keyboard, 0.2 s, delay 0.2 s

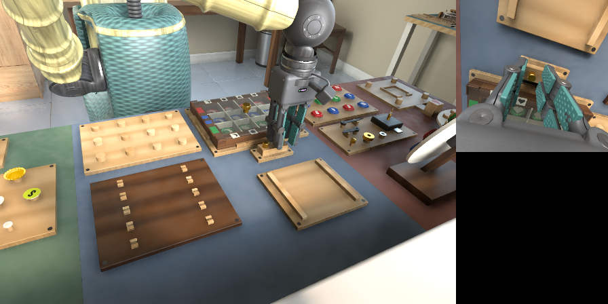R 141 343 516, 0 100 0, -91 0 -42, 26. Camera 381, 4 61 79, 100 -7 0

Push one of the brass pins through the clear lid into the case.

> x26
